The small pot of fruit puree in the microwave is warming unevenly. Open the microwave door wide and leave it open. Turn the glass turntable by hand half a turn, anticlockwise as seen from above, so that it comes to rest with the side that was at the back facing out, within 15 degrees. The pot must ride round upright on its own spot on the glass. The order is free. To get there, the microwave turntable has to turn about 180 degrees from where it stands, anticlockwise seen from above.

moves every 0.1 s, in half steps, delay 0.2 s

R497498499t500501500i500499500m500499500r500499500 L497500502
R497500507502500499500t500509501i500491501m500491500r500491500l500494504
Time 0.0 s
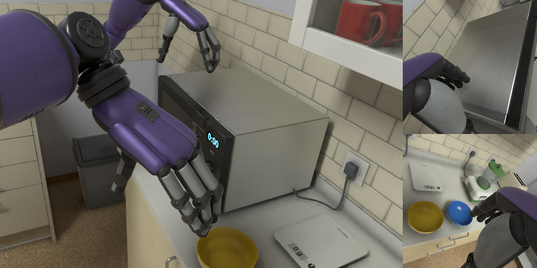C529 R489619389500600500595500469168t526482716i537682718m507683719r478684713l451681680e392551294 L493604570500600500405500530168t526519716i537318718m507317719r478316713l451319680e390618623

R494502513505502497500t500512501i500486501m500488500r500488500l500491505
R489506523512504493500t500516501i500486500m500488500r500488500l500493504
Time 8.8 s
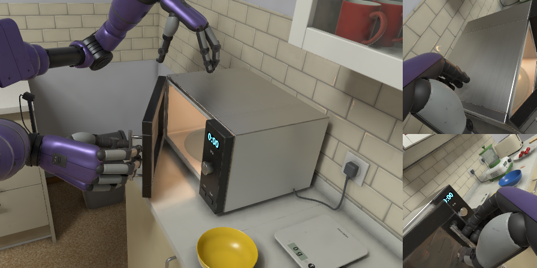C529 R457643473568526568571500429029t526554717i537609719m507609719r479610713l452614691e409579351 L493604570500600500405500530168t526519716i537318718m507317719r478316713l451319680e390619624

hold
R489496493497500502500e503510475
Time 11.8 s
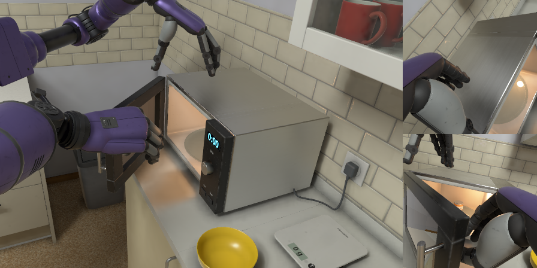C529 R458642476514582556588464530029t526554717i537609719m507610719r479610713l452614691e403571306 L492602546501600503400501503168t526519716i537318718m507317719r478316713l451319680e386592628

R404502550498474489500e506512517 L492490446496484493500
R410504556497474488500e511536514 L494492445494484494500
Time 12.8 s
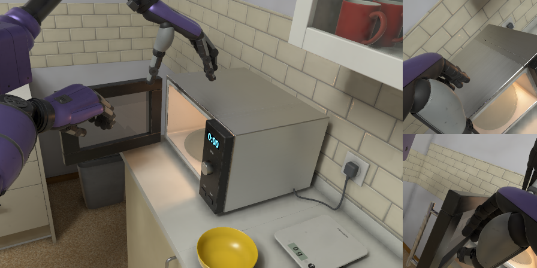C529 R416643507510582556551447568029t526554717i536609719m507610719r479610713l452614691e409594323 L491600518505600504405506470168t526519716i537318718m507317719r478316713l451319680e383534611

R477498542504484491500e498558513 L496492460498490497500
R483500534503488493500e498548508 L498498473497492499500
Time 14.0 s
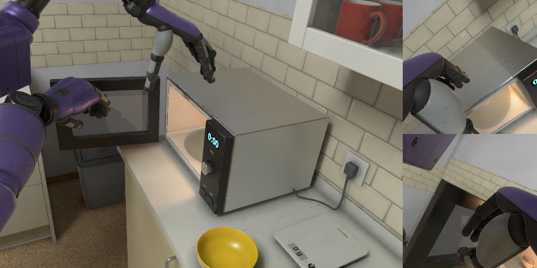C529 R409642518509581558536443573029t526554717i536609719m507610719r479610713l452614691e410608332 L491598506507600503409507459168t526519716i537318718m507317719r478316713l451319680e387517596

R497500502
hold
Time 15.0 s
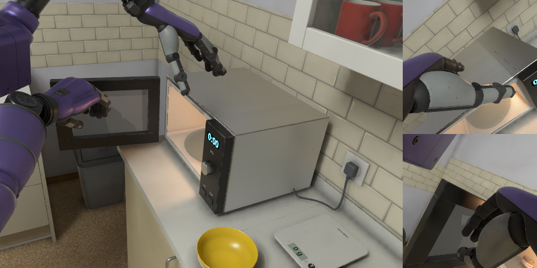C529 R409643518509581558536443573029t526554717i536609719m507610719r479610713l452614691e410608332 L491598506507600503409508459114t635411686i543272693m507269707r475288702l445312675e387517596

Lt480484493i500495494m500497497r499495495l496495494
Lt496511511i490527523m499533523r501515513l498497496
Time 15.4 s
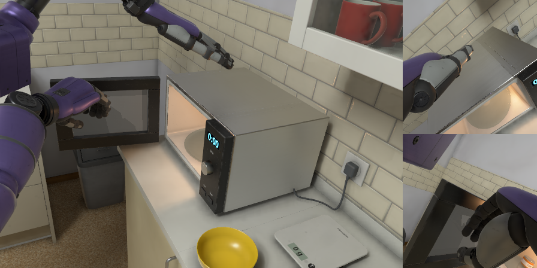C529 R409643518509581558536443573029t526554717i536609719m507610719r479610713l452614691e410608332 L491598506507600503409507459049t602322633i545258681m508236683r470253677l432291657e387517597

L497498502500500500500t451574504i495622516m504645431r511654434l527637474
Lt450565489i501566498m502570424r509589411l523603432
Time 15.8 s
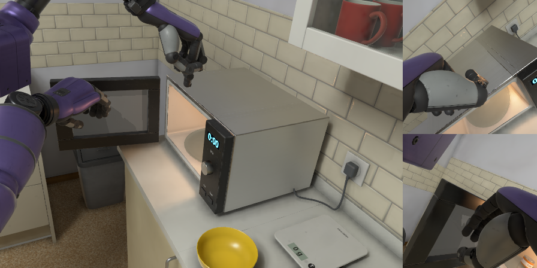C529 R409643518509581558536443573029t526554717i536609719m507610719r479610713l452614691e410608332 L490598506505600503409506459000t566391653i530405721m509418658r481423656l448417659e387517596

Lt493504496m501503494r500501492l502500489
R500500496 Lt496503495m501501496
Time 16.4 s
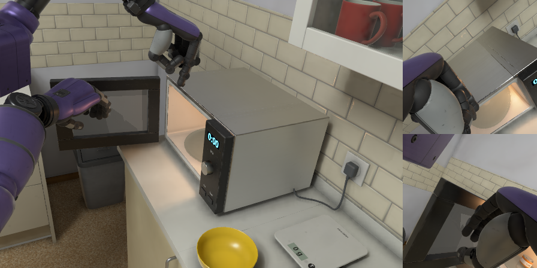C529 R410643516510581558537443573029t526554717i536609719m507610719r479610713l452614691e410608331 L491598506506600503409507460000t537423640i530416718m511424632r483430616l461432605e387517597

R526512409500510504500
R526512402498510504500 L494504499
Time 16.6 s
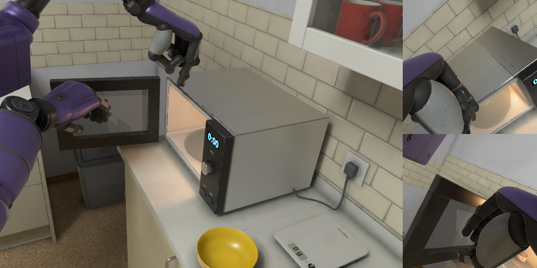C529 R411643511511581558539443572029t526554717i536609719m507610719r479610713l452614691e409609326 L491598506506600503409507460000t537423640i530416718m510424630r483430616l461432605e387517597

R525514400496510505500 L492516498502498496500
R525512400496510505500 L488536496504496491500
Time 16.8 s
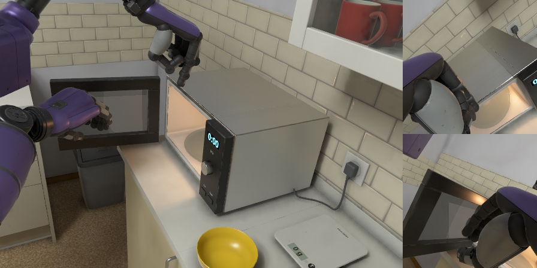C529 R416645499513580558543443570029t526554717i536609719m507610719r479610713l452614691e407612316 L491598506506600503409507460000t537423640i530416718m510424630r483430616l461432605e387518597

R527512399496510505500 L485560491508496486500
R527514399496510505500 L480578487510496482500e551478445
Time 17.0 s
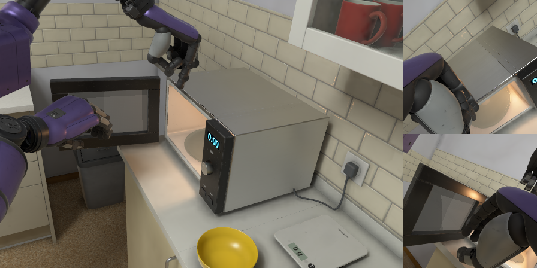C529 R418646488514581558547443568029t526554717i536609719m507610719r479610713l452614691e404614305 L490601506508600503409509459000t537423640i530416718m510424630r483430616l461432605e387517596

R525516400497510507500 L477588486510494482500e564476432
R521518400499510506500 L478592488510494482500e576476418
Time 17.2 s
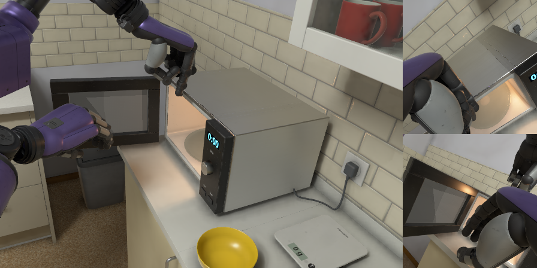C529 R422647477515581557550444566029t526554717i536609719m507610719r479610713l452614691e400615295 L489608505514599506411515458000t537423640i530416718m510424630r483430616l461432605e388516595

R517518398499512506500 L485592491510494482500e588480406
R515520399499512503500 L491592496510494482500
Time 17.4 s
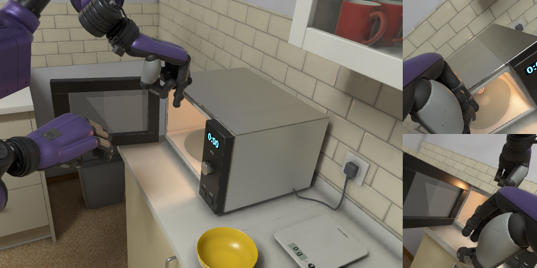C529 R425649466516581557554445563029t526554717i536609719m507610719r479610713l452614691e395616285 L488618504521597511413524456000t537423640i530416718m510424630r483430616l461432605e392514590

R516520403499512503500e429530415 L498588504510494482500
R515522411499512506500e431532425 L502582508511494484500
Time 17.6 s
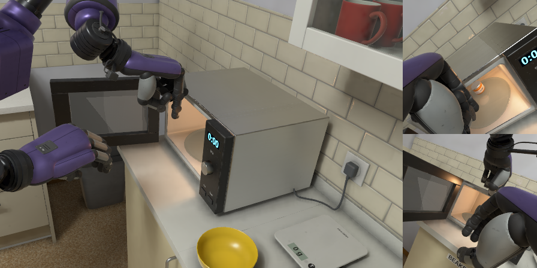C529 R427651454518580557558445560029t526554717i536609719m507610719r479610713l452614691e388618275 L487628503529594515417533456000t537423640i530416718m510424630r483430616l461432605e399511582

R511518423499510506500 L505570509510494486500
R508514434499508503500 L505562509509494488500
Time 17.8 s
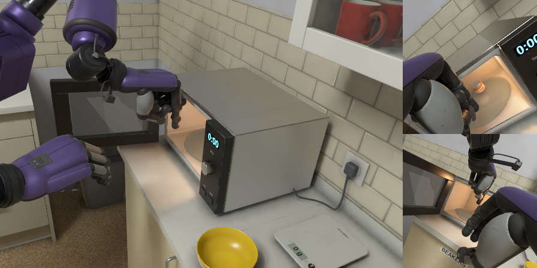C529 R429653444520580556561445557029t526554717i536609719m507610719r479610713l452614691e381622266 L488637504536591520421541455000t537423640i530416718m510424630r483430616l461432605e409511571

R508512441499508503500 L505556509509494488500e592550417
R509514438499508503500 L505556511509494488500e594576440
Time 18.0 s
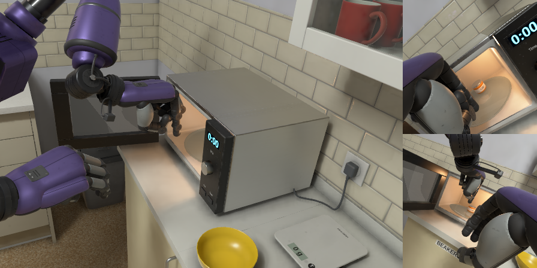C529 R431655436521580556564445554029t526554717i536609719m507610719r479610713l452614691e374626259 L489644505541588524424547455000t537423640i530416718m510424630r483430616l461432605e419513561

R511516434499508503500e442520456 L508558509509494488500e595598456
R510516433499510503500e436528457 L511560514509492488500e589610469
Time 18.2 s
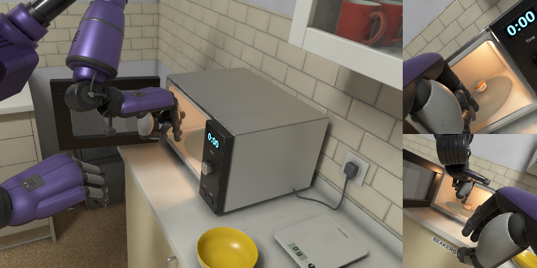C529 R432656429522580556566446552029t526554717i536609719m507610719r479610713l452614691e368626254 L490650506545585528428553455000t537423640i530416718m510424630r483430616l461432605e427517553

R509516431502510503500 L520554528509490488500e574616494
R511512430501510502500 L530544545507486489500e552612524
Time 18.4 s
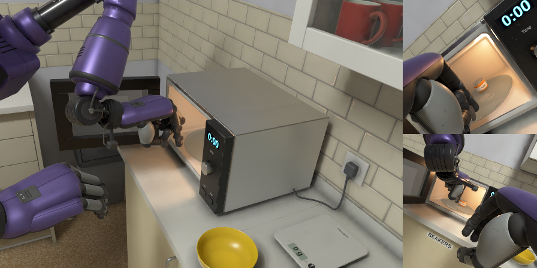C529 R433658422523580555568446550029t526554717i536609719m507610719r479610713l452614691e362629249 L491656507548582532431558456000t537423640i530416718m510424630r483430616l461432605e437526549

R509512445501508502500 L542532564506482491500e528582534
R504508465 L550518573503480493500e509544530
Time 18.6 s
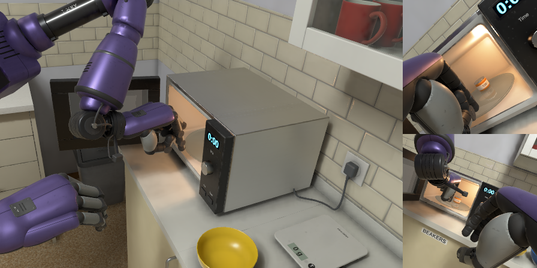C529 R435659414525580555570446546029t526554717i536609719m507610719r479610713l452614691e355631244 L494662511550578537436562455000t537423640i530416718m510424630r483430616l461432605e445538548

R499504484499502503500 L551506575501480494500
R498500497 L547500572502482496500
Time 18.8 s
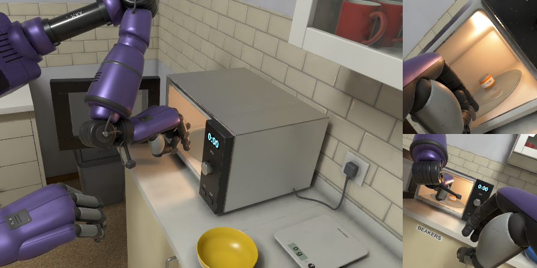C529 R436660408526579555572446544029t526554717i536609719m507610719r479610713l452614691e349632240 L499665518549576543441565452000t537423640i530416718m510424630r483430616l461432605e448547552

L545500569502484499500
L544500564502486499500
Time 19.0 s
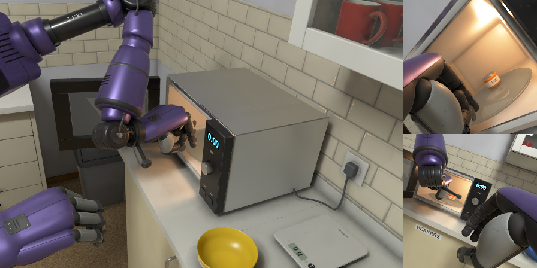C529 R436661407526579556572446543029t526554717i536609719m507610719r479610713l452614691e347631239 L505666526547575547446566448000t537423640i530416718m510424630r483430616l461432605e447549556

L542496561502486499500
L541494562502486499500e500504507
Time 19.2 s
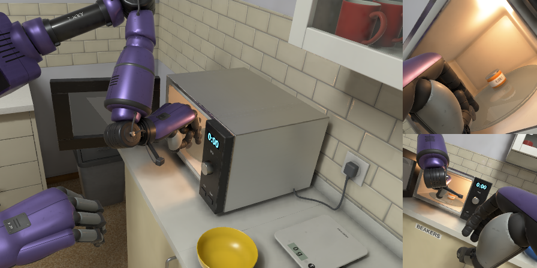C529 R436661407526580555573447543029t526554717i536609719m507610719r479610713l452614691e347631239 L510666533544575550449566445000t537423640i530416718m510424630r483430616l461432605e446550560

L541496562502488499500
L539496556502490499500
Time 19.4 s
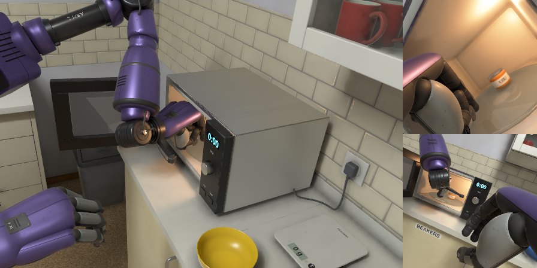C529 R436661407526580555573447544029t526554717i536609719m507610719r479610713l452614691e347631239 L514667540541575553452567443000t537423640i530416718m510424630r483430616l461432605e444550563

L529496543500492500500
L518494529499494498500
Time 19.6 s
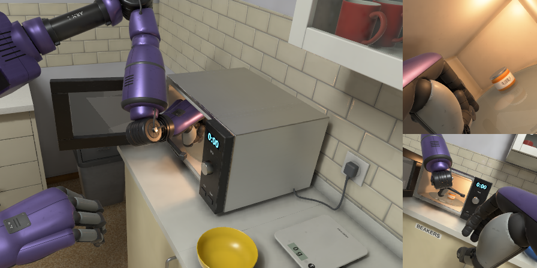C529 R436661407526580555573447544029t526554717i536609719m507610719r479610713l452614691e347631239 L517667545539575554454567442000t537423640i530416718m510424630r483430616l461432605e443550565

L507492515501498497500
hold
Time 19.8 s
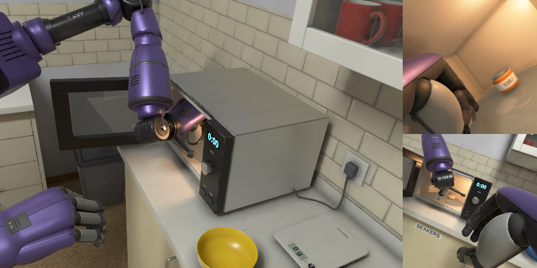C529 R436661407526580555573447544029t526554717i536609719m507610719r479610713l452614691e347631239 L521667551536575556455566440000t537423640i530416718m510424630r483430616l461432605e442551567

hold
hold
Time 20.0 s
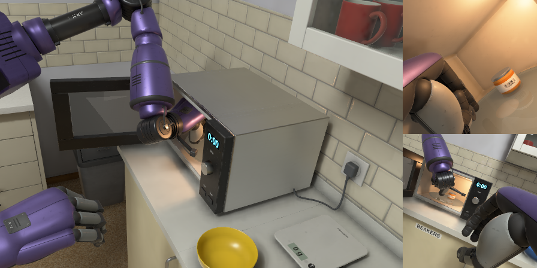C529 R436661407525580555573447544029t526554717i536609719m507610719r479610713l452614691e347631239 L522667552536575556456567440000t537423640i530416718m510424630r483430616l461432605e442551568

hold
L498498501
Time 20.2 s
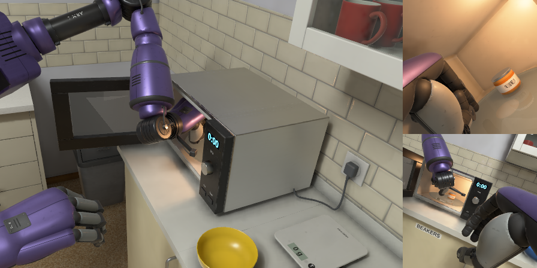C529 R436661407525580555573447544029t526554717i536609719m507610719r479610713l452614691e347631239 L522666552536574556456567440000t537423640i530416718m510424630r483430616l461432605e442551567

hold
L500498500
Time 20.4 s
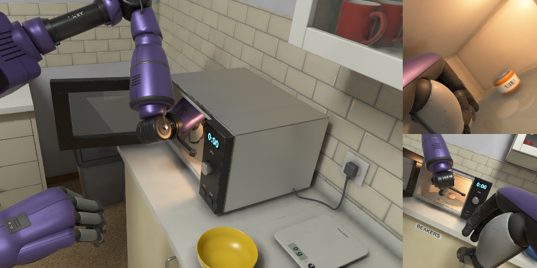C529 R436661407525580555573447544029t526554717i536609719m507610719r479610713l452614691e347631239 L522666552537574556456567440000t537423640i530416718m510424630r483430616l461432605e442551567

hold
hold
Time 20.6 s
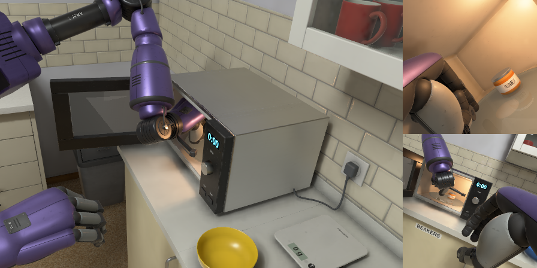C529 R436661407525580555573447544029t526554717i536609719m507610719r479610713l452614691e347631239 L522667552537574556456567440000t537423640i530416718m510424630r483430616l461432605e442551567

hold
L498504501
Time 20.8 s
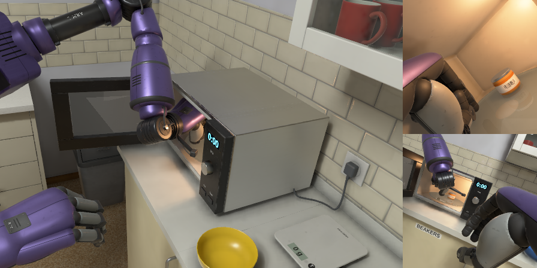C529 R436661407525580555573447544029t526554717i536609719m507610719r479610713l452614691e347631239 L522667552537574556456567440000t537423640i530416718m510424630r483430616l461432605e442551567

L499510503
L500518504
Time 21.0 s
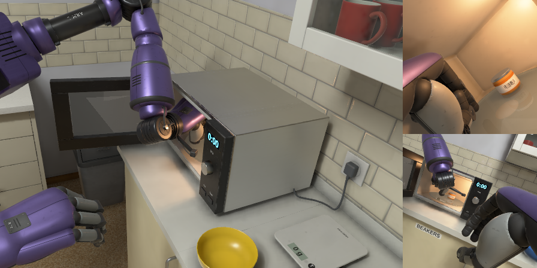C529 R436661407525580555573447544029t526554717i536609719m507610719r479610713l452614691e347631239 L522667552537574556456567440000t537423640i530416718m510424630r483430616l461432605e442551567

L499522503
L499518503
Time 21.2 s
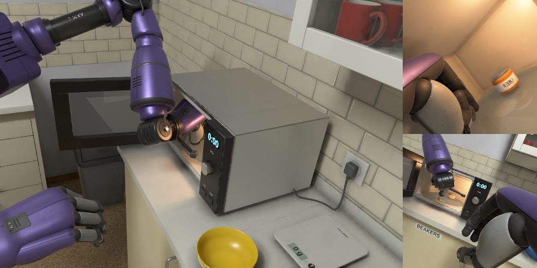C529 R436661407526580555573447544029t526554717i536609719m507610719r479610713l452614691e347631239 L523668552537574556456567440000t537423640i530416718m510424630r483430616l461432605e443551567

L498510501i500499500
L493508500i500499500
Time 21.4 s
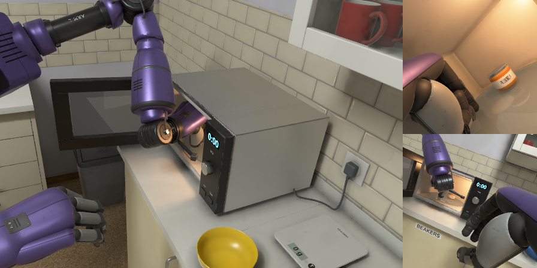C529 R436661407526580555573447544029t526554717i536609719m507610719r479610713l452614691e347631239 L523671552537574556457567440000t537423640i530416718m510424630r483430616l461432605e444553566

L487506494498502501500i499499500
L477504486498506504500i499497501
